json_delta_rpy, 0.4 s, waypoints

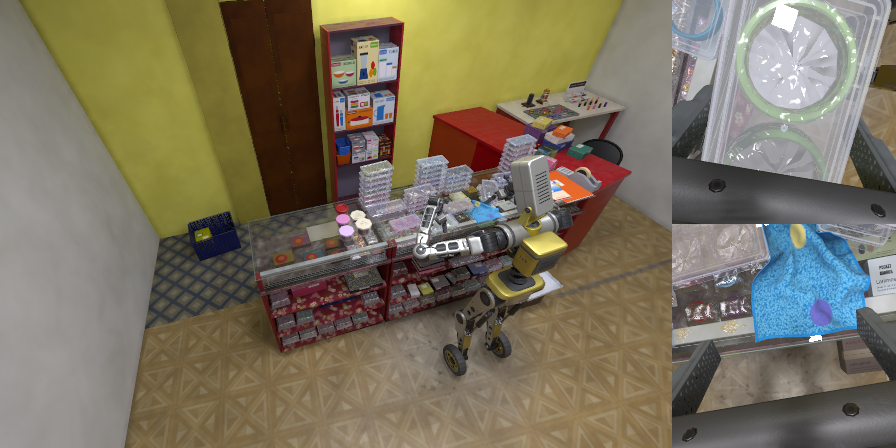R 429 -190 1085, 50 0 -87, 0 -100 0, 110. L 370 243 1068, 2 -34 -94, -100 -7 0, 99. Base. Camera -744 1192 2359, 71 -21 -68, -32 -95 -5

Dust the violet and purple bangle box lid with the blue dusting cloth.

{"right": {"position": {"x": 0.0, "y": -0.1, "z": 0.0}}, "left": {"position": {"x": 0.0, "y": 0.0, "z": 0.6}, "grip": 0.85}, "base": {"forward": 10.3, "left": 0.0, "turn_left": 0.0}}
